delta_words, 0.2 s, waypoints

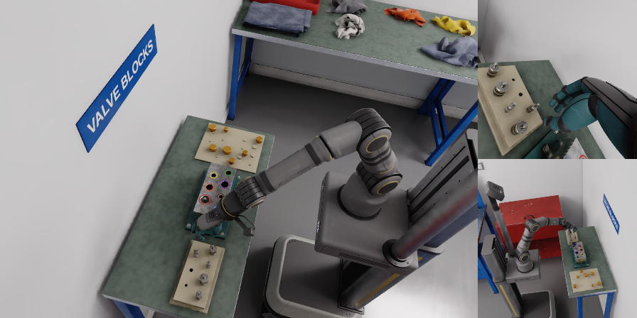R -12 879 413, 0 100 0, -99 0 -15, 16, tips 13 25 105, 20 54 105, 5 54 105. Base. Camera 1018, 7 78 62, 100 -9 0

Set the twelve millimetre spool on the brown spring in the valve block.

R right 6 down 22 near 45 tipaway 0 open 1t500500500i500499500m500500500 B500500500
